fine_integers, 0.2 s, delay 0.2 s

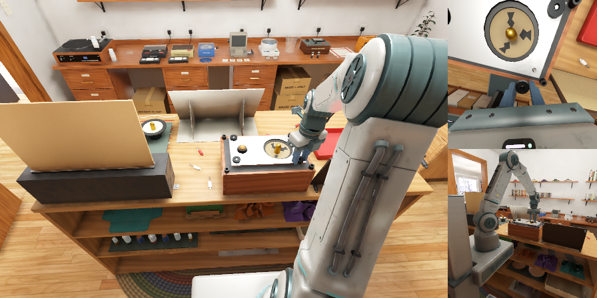R 487 -141 190, 1 -1 -100, 34 -94 1, 29. Base. Head -3 45. Camera -5 147 736, 71 -4 -70, -5 -100 0
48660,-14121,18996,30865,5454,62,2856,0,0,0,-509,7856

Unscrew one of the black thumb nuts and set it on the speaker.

48237,-13829,16520,31371,139,107,32,0,0,0,-506,7857
